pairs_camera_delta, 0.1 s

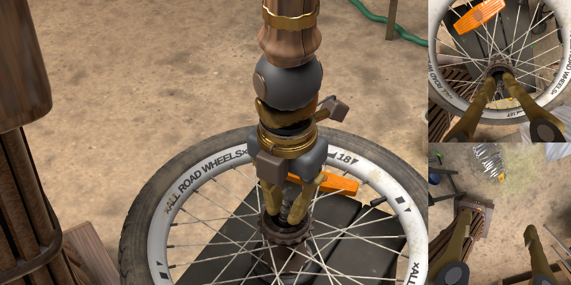R -383 259 482, 6 72 69, -87 37 -32, 100. L 92 81 903, 6 72 69, 83 35 -44, 14. Camera 1318, -6 -73 -69

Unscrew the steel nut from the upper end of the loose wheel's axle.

R: position x=+0 y=+0 z=+0 rotation rx=-0.1 ry=+0.0 rz=+0.0 | L: position x=-1 y=+0 z=-1 rotation rx=-2.0 ry=-25.1 rz=-23.6 grip=-14
